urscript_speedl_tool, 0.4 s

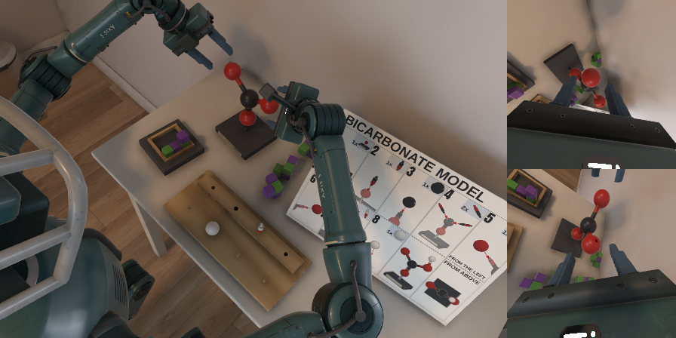R 95 617 551, -26 65 72, 27 -66 70, 64. L -42 613 695, 66 75 2, 74 -66 9, 53. Base. Camera 839, 6 85 53, 100 -7 0

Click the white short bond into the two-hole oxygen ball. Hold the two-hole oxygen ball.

speedl(in_tool([0.005, -0.002, -0.019, -0.08, -0.07, 0.66]), a=5) # right
rq_move(106) # right
speedl(in_tool([-0.143, -0.009, 0.029, 0.01, 0.02, 0.70]), a=5) # left
rq_move(180) # left
set_base([0.000, 0.000, 0.000])
